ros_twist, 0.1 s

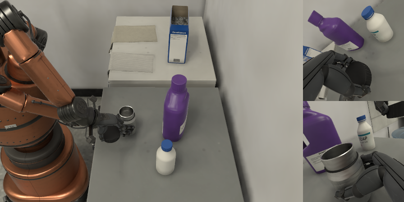R 169 529 60, -54 75 -38, 81 59 0, 69, tips 13 0 105, 17 82 106, 3 81 105, -10 79 102. L 310 486 160, 0 0 -100, 54 -84 1, 61, tips 14 -6 105, 18 -78 107, 3 -80 105, -11 -77 102. Camera 953 620 1033, -68 1 -73, 1 100 1

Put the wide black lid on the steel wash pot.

right_twist: {linear: {x: 0.000, y: 0.000, z: 0.000}, angular: {x: 0.00, y: 0.00, z: 0.00}}
right_gripper: {position: 0.054}
right_thumb: {thumb_x: -0.007, thumb_y: 0.011, thumb_z: -0.003}
right_index: {index_x: 0.000, index_y: 0.000, index_z: 0.000}
right_middle: {middle_x: 0.000, middle_y: 0.000, middle_z: 0.000}
right_ring: {ring_x: 0.000, ring_y: 0.000, ring_z: 0.000}
left_twist: {linear: {x: -0.199, y: 0.038, z: 0.049}, angular: {x: 0.08, y: -0.04, z: 1.23}}
left_gripper: {position: 0.046}
left_thumb: {thumb_x: 0.000, thumb_y: 0.000, thumb_z: 0.000}
left_index: {index_x: 0.000, index_y: 0.000, index_z: 0.000}
left_middle: {middle_x: 0.000, middle_y: 0.000, middle_z: 0.000}
left_ring: {ring_x: 0.000, ring_y: 0.000, ring_z: 0.000}
